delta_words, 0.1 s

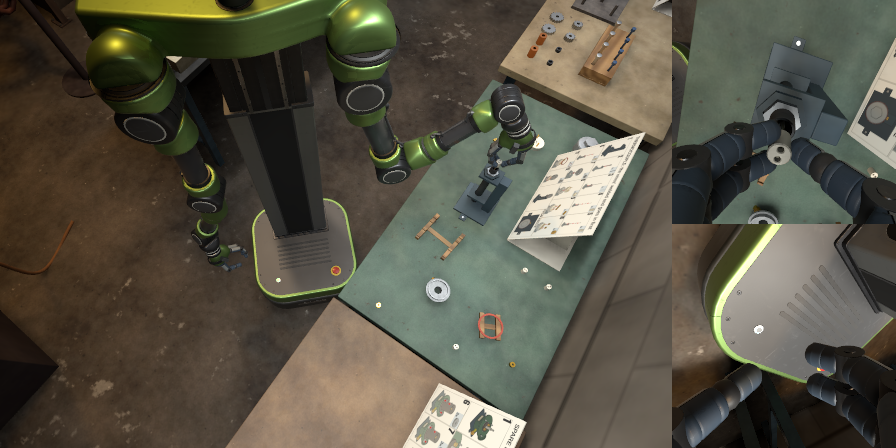R -424 1576 532, 52 84 13, 44 -40 81, 29, tips 0 -24 145, 12 23 147, -12 23 146. L 471 1031 649, -3 100 0, 92 3 -39, 6, tips 0 12 145, 12 -11 147, -12 -11 147. Base. Camera 2042, -2 92 40, 100 2 0

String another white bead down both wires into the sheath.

R right 0 close 1i500500500m500500500 L down 13 cw 1 close 6t500494498i500506498m500505498 B500500500
